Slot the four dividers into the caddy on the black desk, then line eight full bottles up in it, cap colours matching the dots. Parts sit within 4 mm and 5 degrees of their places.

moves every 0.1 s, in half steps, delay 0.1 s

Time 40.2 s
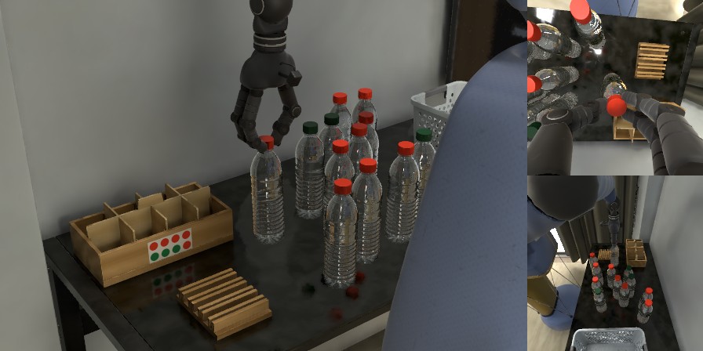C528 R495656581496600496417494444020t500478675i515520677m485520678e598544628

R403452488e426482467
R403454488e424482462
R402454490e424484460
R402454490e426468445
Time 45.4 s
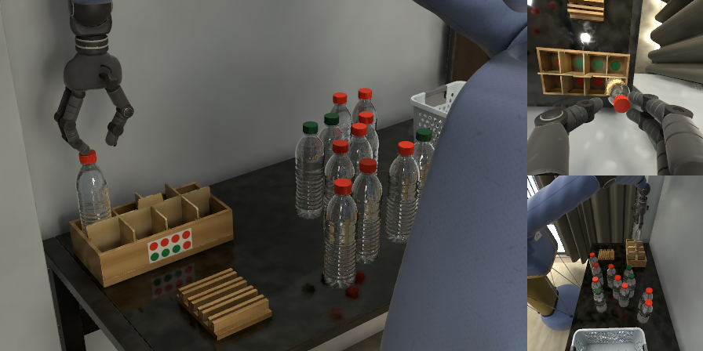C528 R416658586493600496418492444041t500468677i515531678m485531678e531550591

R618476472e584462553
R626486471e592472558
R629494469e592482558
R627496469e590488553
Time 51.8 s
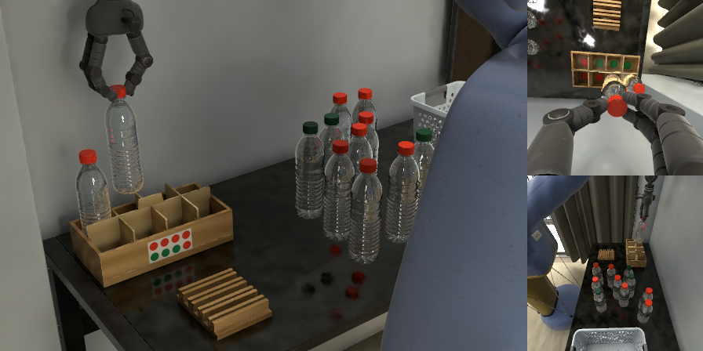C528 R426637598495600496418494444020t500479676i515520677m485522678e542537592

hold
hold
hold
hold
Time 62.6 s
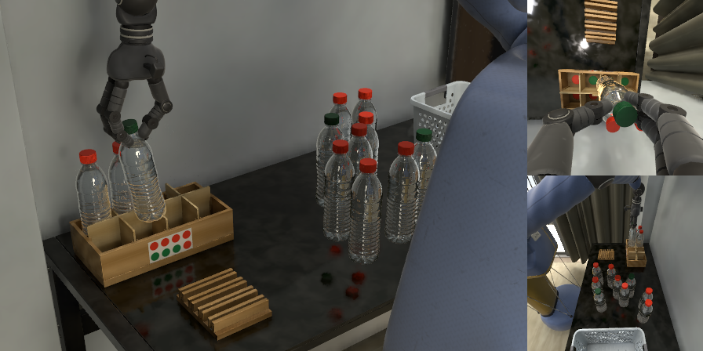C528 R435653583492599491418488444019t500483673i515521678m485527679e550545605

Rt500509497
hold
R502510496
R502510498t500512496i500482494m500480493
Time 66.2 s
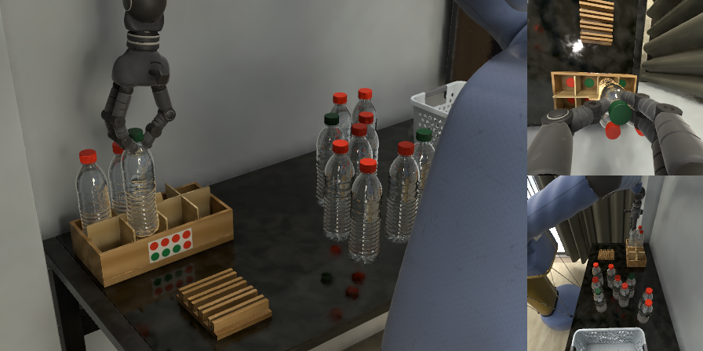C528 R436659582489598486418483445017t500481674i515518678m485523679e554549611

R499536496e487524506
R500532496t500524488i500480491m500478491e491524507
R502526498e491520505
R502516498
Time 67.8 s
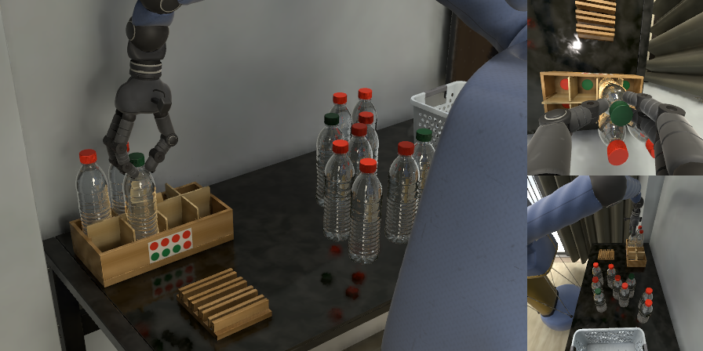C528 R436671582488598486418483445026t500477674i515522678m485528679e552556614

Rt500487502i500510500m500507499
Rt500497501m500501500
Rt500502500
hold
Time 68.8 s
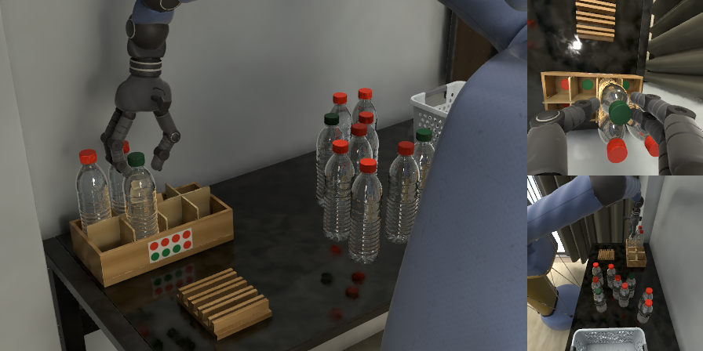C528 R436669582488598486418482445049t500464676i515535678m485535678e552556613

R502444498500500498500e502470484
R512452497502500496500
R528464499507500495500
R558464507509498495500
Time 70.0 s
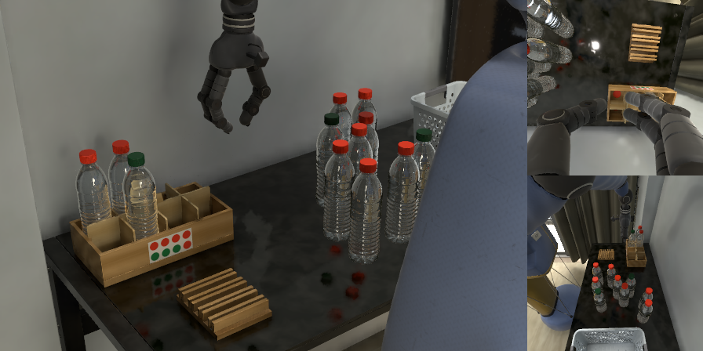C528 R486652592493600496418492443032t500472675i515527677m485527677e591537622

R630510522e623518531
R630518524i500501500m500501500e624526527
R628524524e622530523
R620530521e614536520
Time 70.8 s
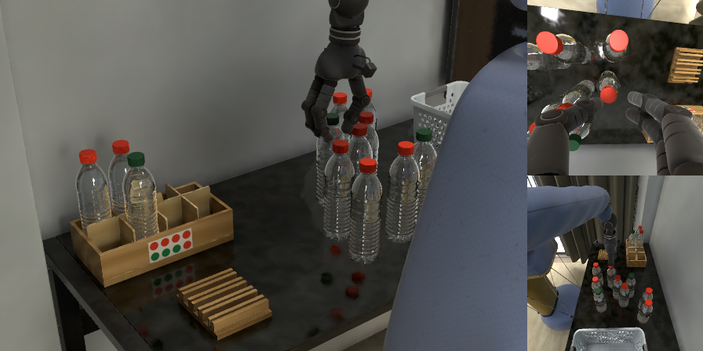C528 R534662602493600496418492443040t500468677i515530678m485530678e640548632

hold
hold
hold
R502508498
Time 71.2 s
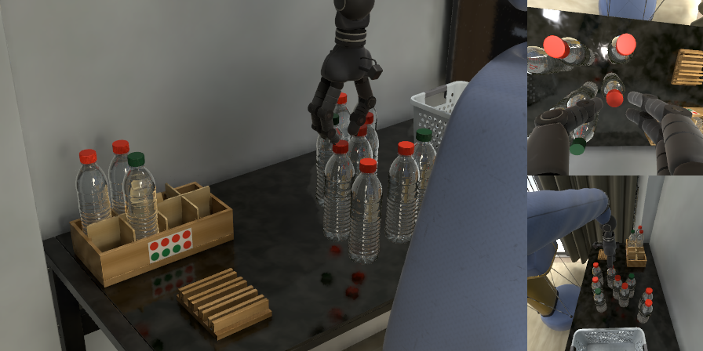C528 R536663602494600496418493443040t500468677i515530678m485530678e643549632

R502518496t500505500i500495500m500495500
R500524496i500494500m500494500
R500524498t500506500
R500520498t500505500i500494500m500494500
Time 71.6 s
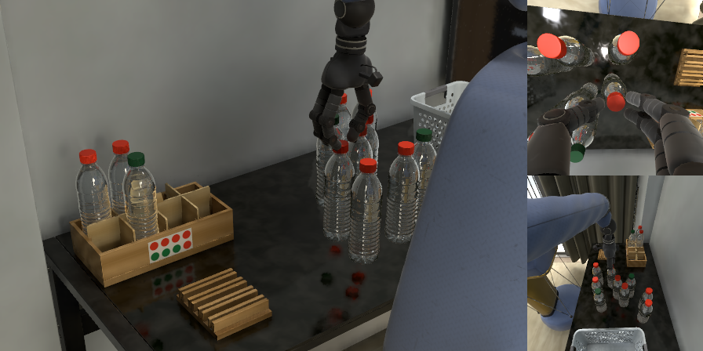C528 R536667602494600496418493443031t500472677i515526678m485526678e642551633

R500516496t500505500i500494500m500494500
R499508496t500505500i500494500m500494500
R500504498t500506498i500496498m500495498
R500502498t500517493i500488495m500487495
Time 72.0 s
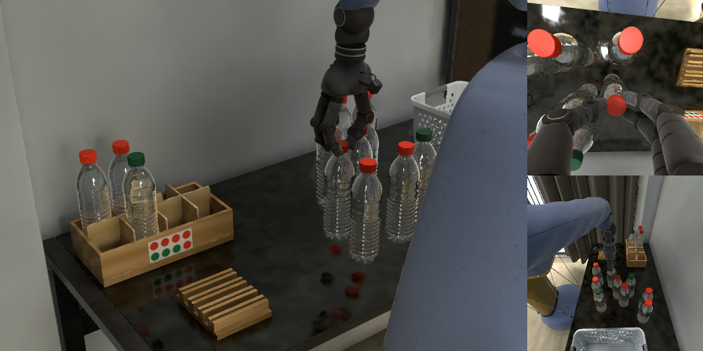C528 R536670602494600496418493443024t500476677i515522679m485522679e642553634

Rt500527487i500480491m500479491
Rt500529486i500477490m500477490
Rm500476490
R499498496i500477491m500477491
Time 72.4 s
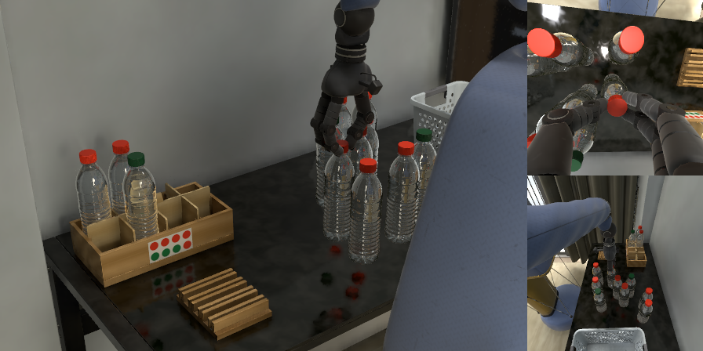C528 R536670602494600496418493443020t500478676i515521677m485521678e642554634

R499492496
R496486498e502492496
R486476498
R472466499
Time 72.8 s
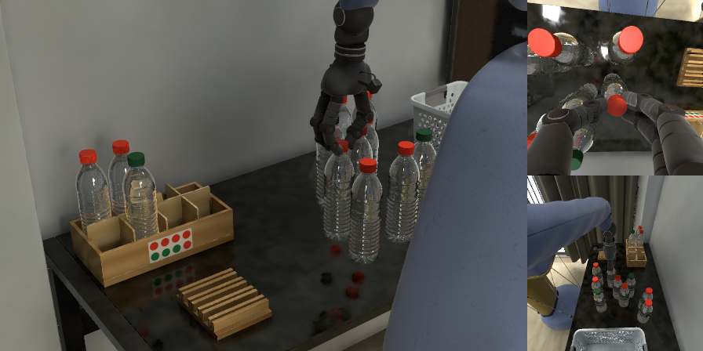C528 R536669602494600496418493443020t500478676i515521678m485521678e641553634

R452462498
R433458502
R415454504e431470489
R407450505e423468485
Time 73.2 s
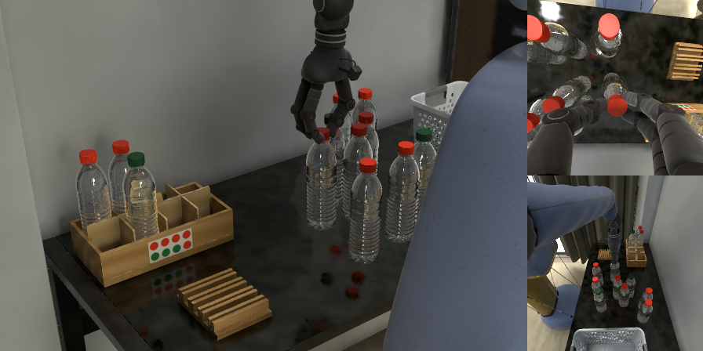C528 R524662603495600496418493443020t500478676i515521678m485521678e633548632

R403450504e419474484
R403450504e422478482
R403450504e420478480
R403450504e420478476
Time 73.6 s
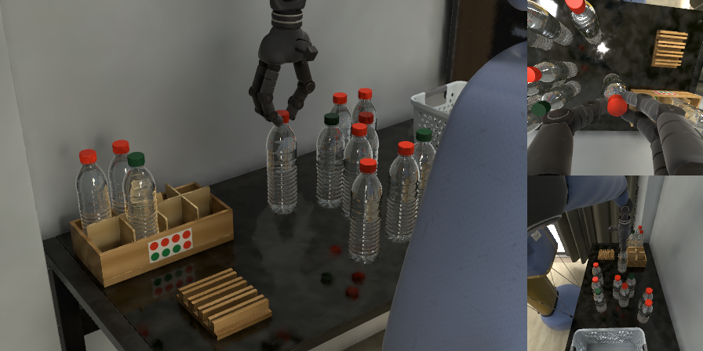C528 R503653605495600496418493443020t500478676i515521678m485521678e615541628

R403452506e419480474
R403452506e417484472
R401454506e415486469
R401458504e413488467
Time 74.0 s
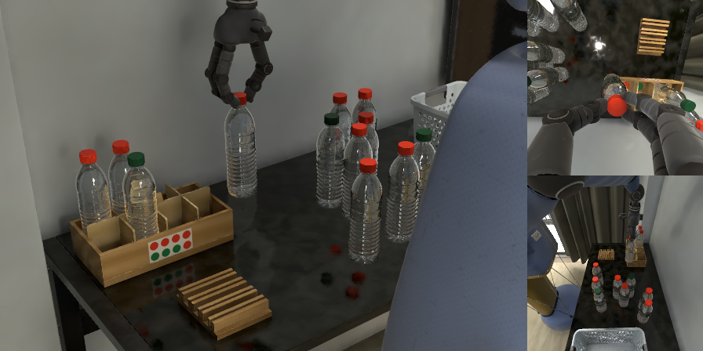C528 R482643607495600496418493443020t500478676i515521678m485521678e597536622

R399462504e410492465
R397466503e406498462
R399476502e404502458
R401482500e406508458
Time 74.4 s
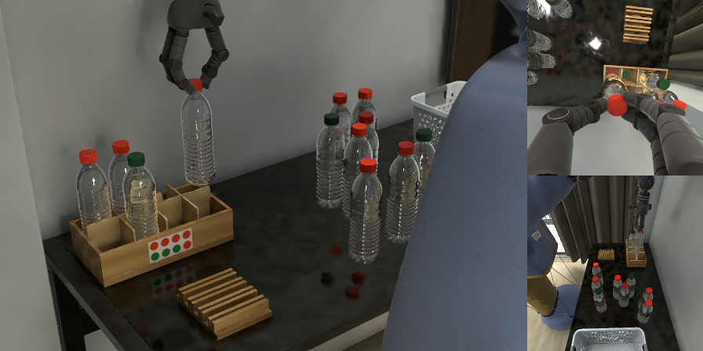C528 R459637608495600496418493443020t500478676i515521678m485521678e577533614

R414488495e416512461
R429494491e429514467
R453498492e450514478
R474498495e469512488
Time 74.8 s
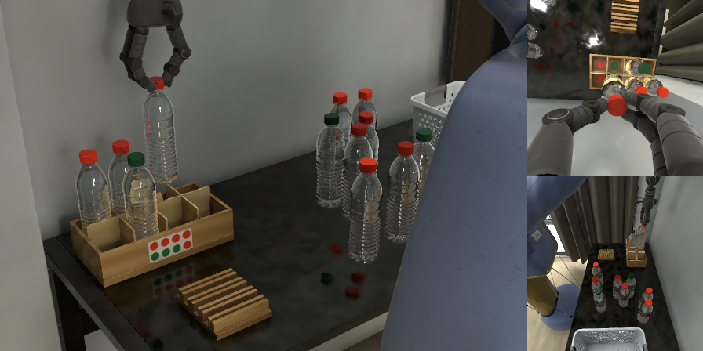C528 R442636607495600496418493443020t500478676i515521678m485521678e559535605

R490496497e486508496
hold
hold
hold
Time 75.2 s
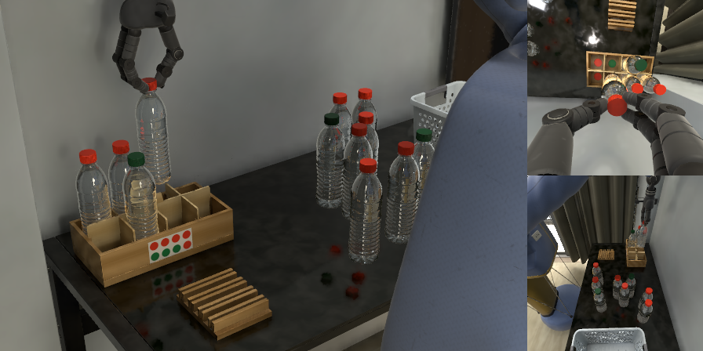C528 R440636607494600496418493443020t500478676i515521678m485521678e556535603

hold
hold
R500494496
hold
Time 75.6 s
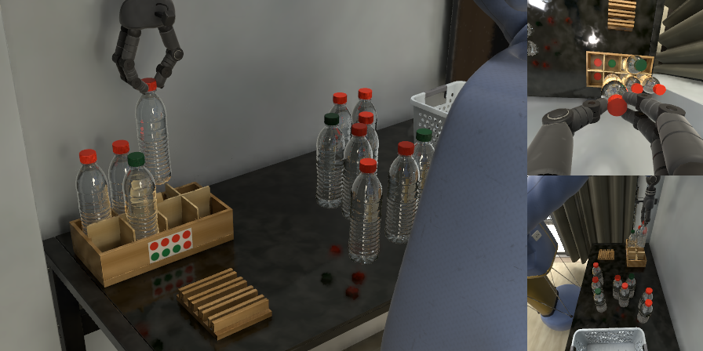C528 R440637607494600496418493443020t500478676i515521678m485521678e556535603

hold
hold
hold
hold
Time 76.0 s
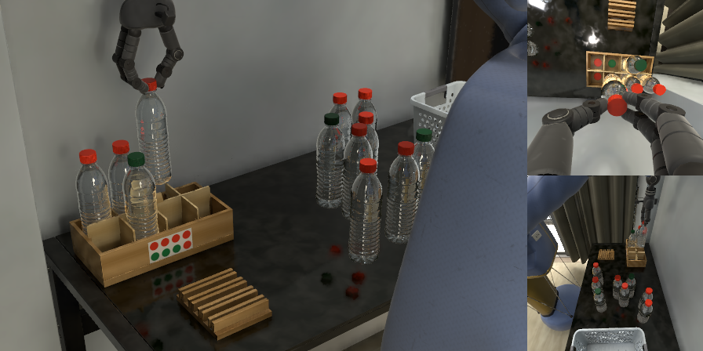C528 R440637607494600496418493443020t500478676i515521678m485521678e556535603

hold
R500506498
R498518500
R498534502
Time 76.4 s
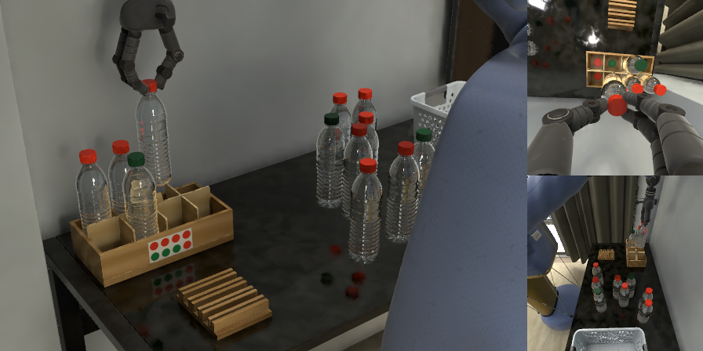C528 R440638607494600496418493443020t500478676i515521678m485521678e556536603

R500542502500500502500
R500544500
R500538498
R501548494e488530513
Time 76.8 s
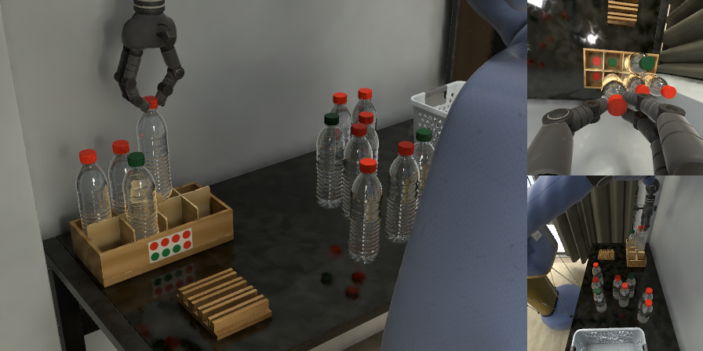C528 R439648608494600496418492443020t500478676i515521678m485521678e556541607

R500558496e486534514
R499558496e486538516
R500550498e488534515
R500534496
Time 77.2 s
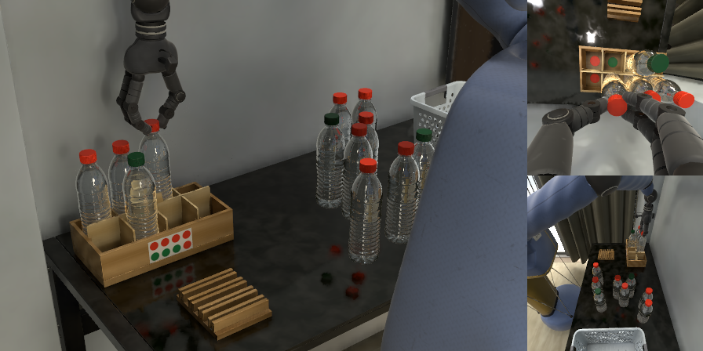C528 R439661608494600496418493443020t500478676i515521678m485521678e554548610

R502520496
R500508496
R500504496t500521491i500482493m500482493
R499502496t500507497i500494498m500494498
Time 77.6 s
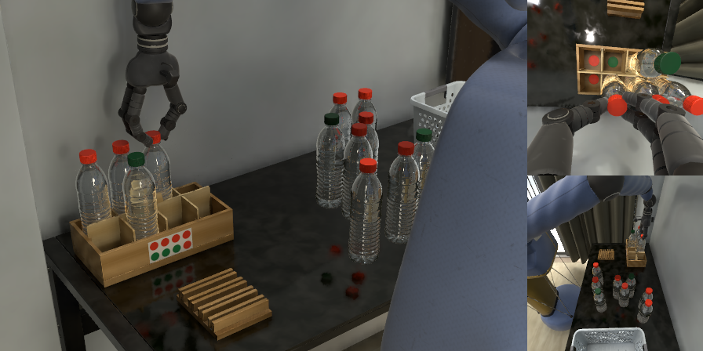C528 R439666608493600496418492443020t500478676i515521678m485521678e553551612

R500502498t500499500i500501500m500501500
Rt500498500i500502500m500502500
Rt500497500i500503500m500503500
Rt500496500i500504500m500504500
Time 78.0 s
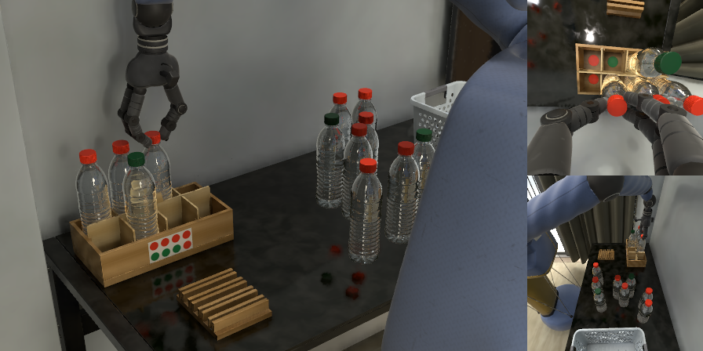C528 R439666608493600496418492443025t500476676i515523678m485523678e553552612

Rt500492500i500508500m500508500
Rt500494500m500508500
Ri500504500m500504500
R500488496
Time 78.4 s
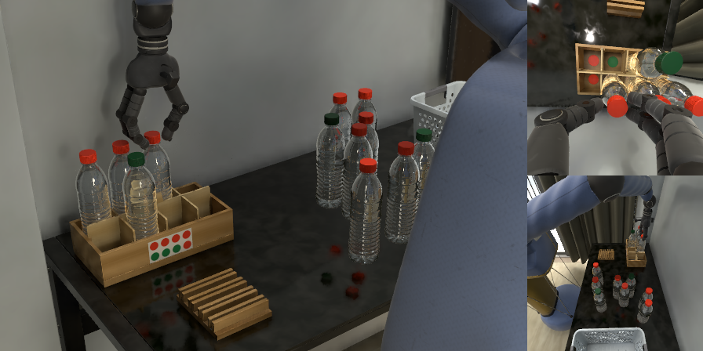C528 R439667608493600496418492443039t500469676i515530678m485530678e553552612

R500472496
R506460499t500500501
R514458502
R533456508500500498500
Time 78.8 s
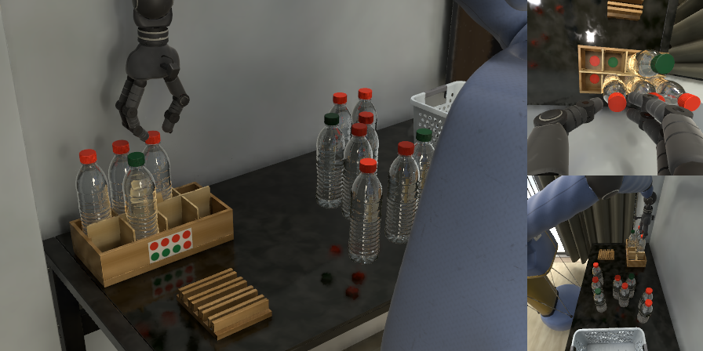C528 R440661608493600496418492443040t500468676i515531678m485531678e554550612

R561454515e549470512
R588462525e577470526
R611480532e598482540
R623496535e607496547
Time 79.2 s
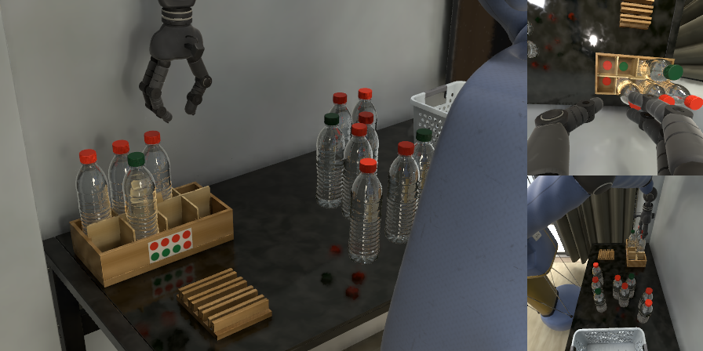C528 R455653613494600496418493443040t500468677i515531678m485531678e567543615

R626504538e611502546
R626506538500500498500e614504540
R627504536e615506534
R627502536e615508528
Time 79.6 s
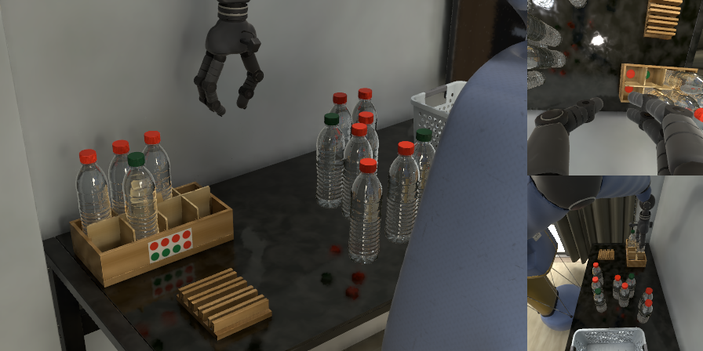C528 R482655622493600497418493443040t500468677i515531678m485531678e592542625

R629502536e616510522
R626504538e617514518
R626506538e617518514
R621512535e611524512
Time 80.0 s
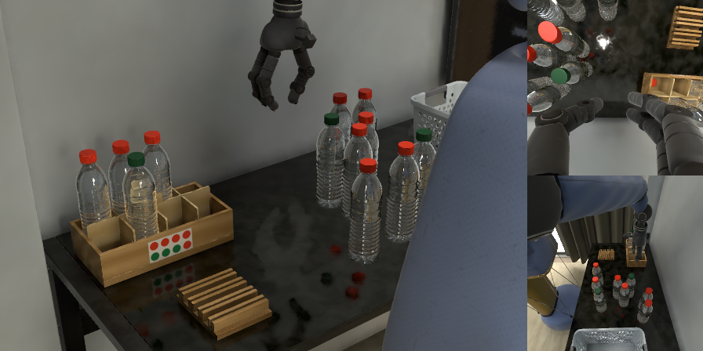C528 R509656630493600497418492443040t500468677i515531678m485531678e619543630

R611522532e601530510
R590526525e578530508
R563526516e552526506
R533518508e528518505
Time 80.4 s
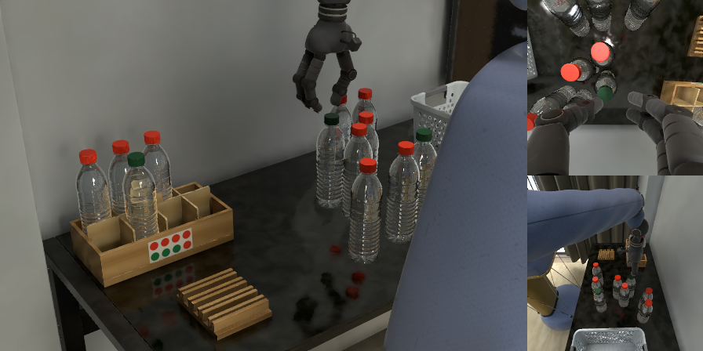C528 R531661637493600496418492443040t500468677i515530678m485531678e642549632

hold
hold
R500498496
hold
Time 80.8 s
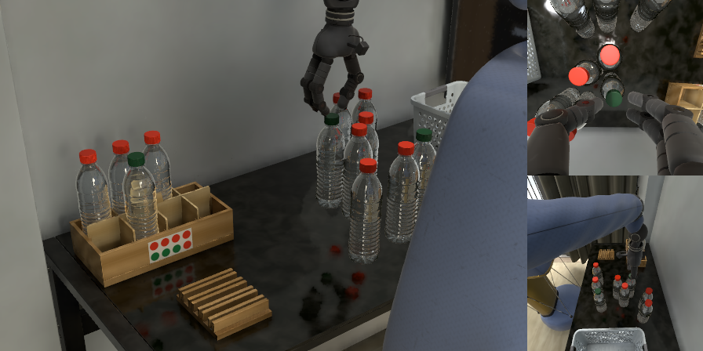C528 R534663638494600496418493443040t500468677i515531678m485531678e646550632

hold
R500506498
R502516498t500505500i500496500m500496500
R502522498t500506500m500495500
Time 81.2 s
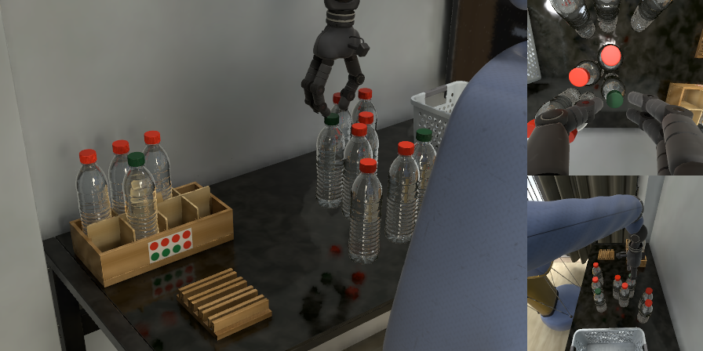C528 R535664638494600496418493443040t500468677i515530678m485531678e646551632

R500522498t500506500i500496500
R498520498t500506500i500496500m500495500
R498516498t500506500i500496500m500495500
R500510496t500501500i500496500m500495500
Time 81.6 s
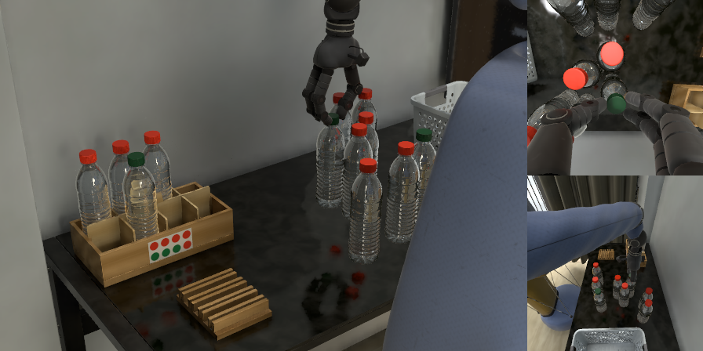C528 R535669638494600496418493443027t500476677i515525678m485525678e645554634

Ri500496500m500499500
Rt500512496i500493498m500493498
Rt500524490i500486495m500485495
Rt500532484i500479491m500478491
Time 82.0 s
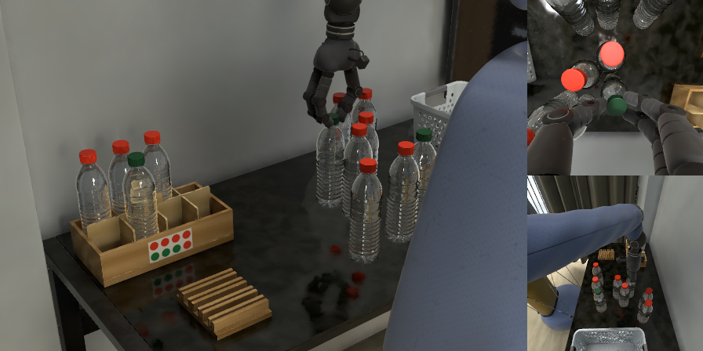C528 R535670638494600496418493443023t500478677i515523678m485522678e645554634

Rm500477491
Rt500529486i500478491m500476490
R498492498
R497484496
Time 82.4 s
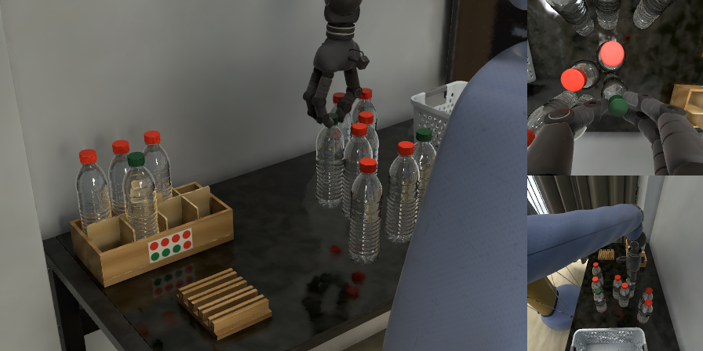C528 R535670638494600496418493443020t500480676i515522677m485522678e645555634

R489476491e491486495
R478468483
R457466473
R440462462
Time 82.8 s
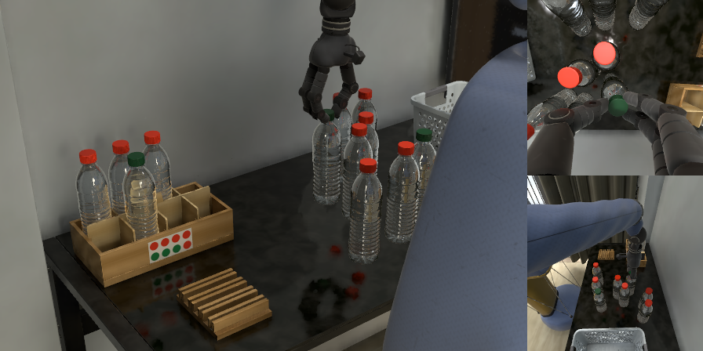C528 R531666636494600496418493443020t500480676i515522677m485522678e643552633

R427458455e432476494
R419456452e425470489
R416456449e421472486
R414456449e419476486
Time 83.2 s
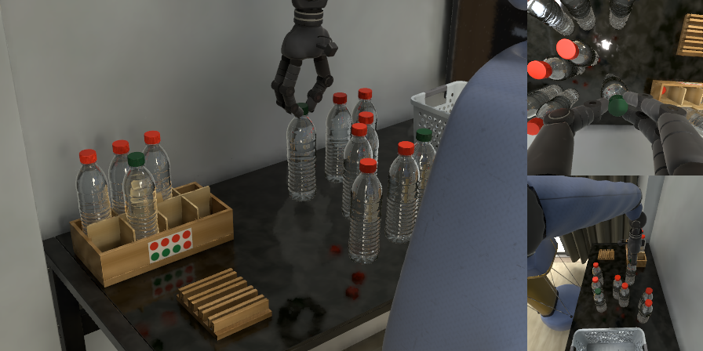C528 R513658626495600497418494443020t500480676i515522677m485522678e624544630

R414456449500502502500e419478484
R414456449e420478480
R414456449e418480478
R413458451e419482474
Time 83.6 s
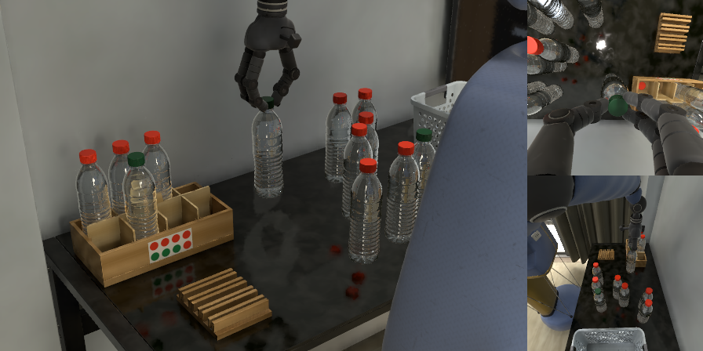C528 R496651616495600497417494444020t500480676i515522677m485522678e611539627

R411458451e417482472
R411462451e415486469
R412462449e415488467
R411466451500498500500e416492465
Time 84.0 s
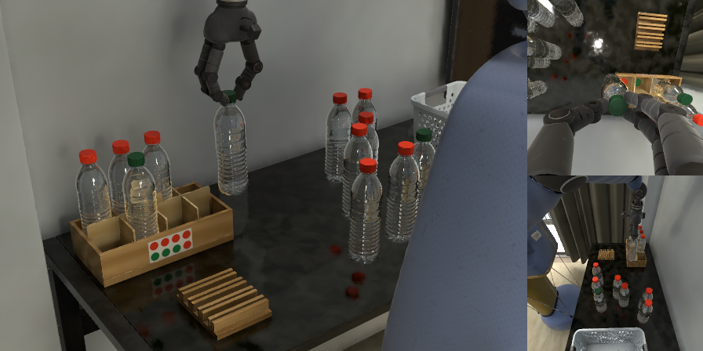C528 R477643606495600497417494444020t500480676i515522677m485522678e592535620

R411470451e414494463
R415474453e418496462
R424478458e430498465
R438480466e443502471
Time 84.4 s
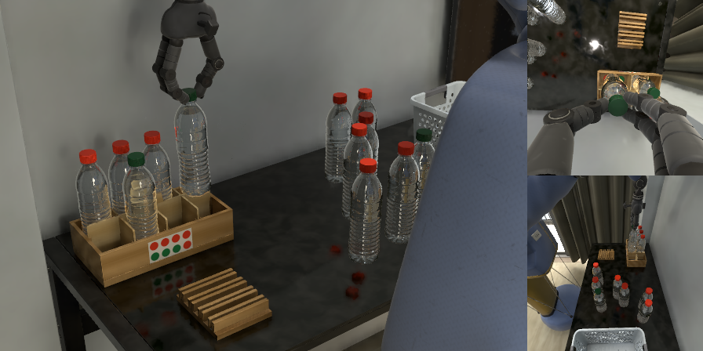C528 R456638596495600496418494443020t500480676i515522677m485522678e570532609

R459484475e462502479
R478490483500500502500e477504489
R491492493e490504497
Re494504499
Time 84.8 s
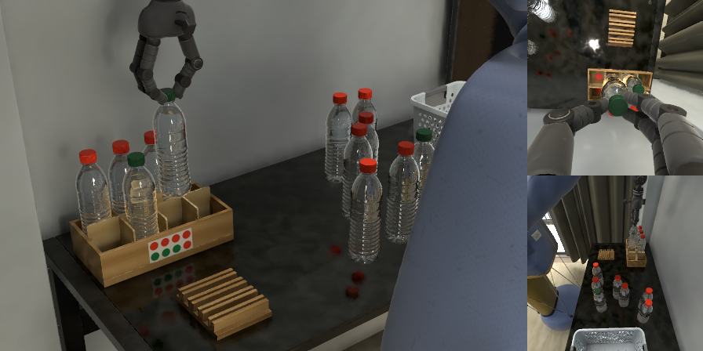C528 R450637593495600496418493443020t500480676i515522677m485522678e565532606

hold
hold
Rt500528487
R500498496
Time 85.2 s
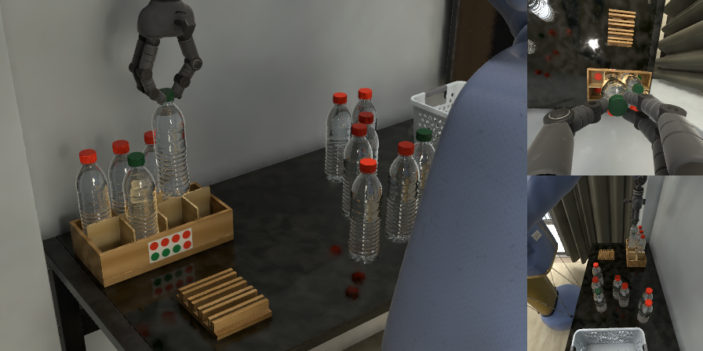C528 R450637593494600496418493443020t500480676i515522677m485522678e565532606

R500508498500500502500
R498522500
R498538500500500502500
R498544498500500502500
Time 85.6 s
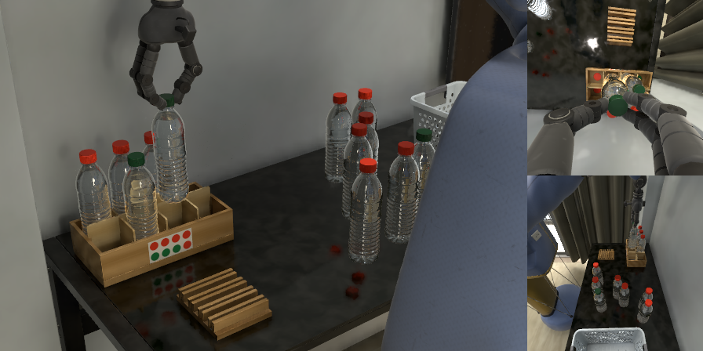C528 R450641593494600496418492443020t500480676i515522677m485522678e565534608

R500540498
R500542498500500502500e492526515
R500556496e488532517
R499560496e486538518
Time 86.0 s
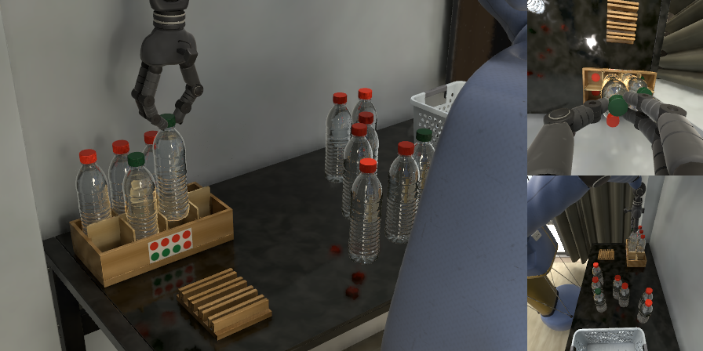C528 R450652593493600496418492443020t500480676i515522677m485522678e564540611

R500556496e486540516
R500542498e490532513
R500528496e493522509
R500514496
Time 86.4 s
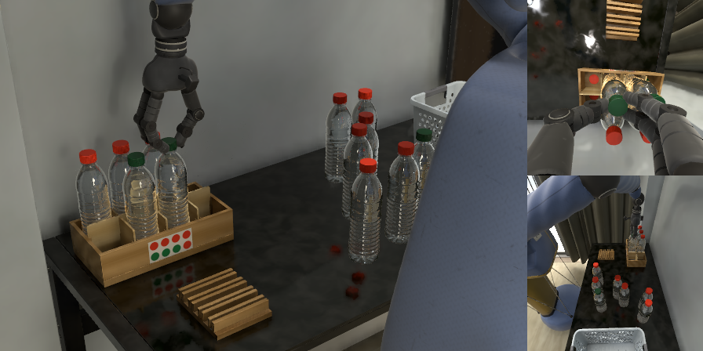C528 R450664593493600496418492443020t500480676i515522677m485522678e562546614

R500506496
R500504496t500514495i500489497m500487496
R500502496t500499500i500499500m500499500
R500502498t500499500i500501500m500501500
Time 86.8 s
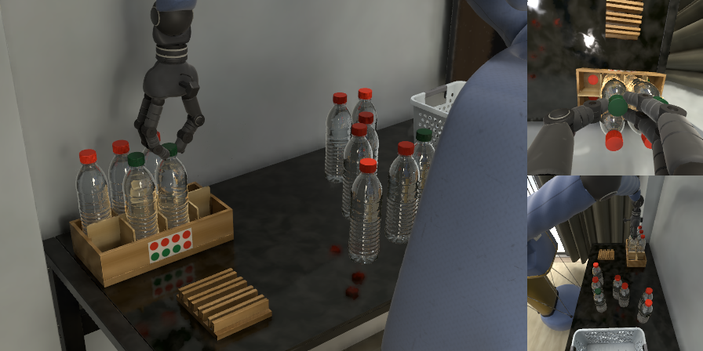C528 R450666593492600496418491443021t500479676i515522678m485523678e561548615

Rt500498500i500503500m500503500
Rt500497500i500503500m500504500
Rt500492500i500507500m500507500
Rt500491500i500508500m500507500
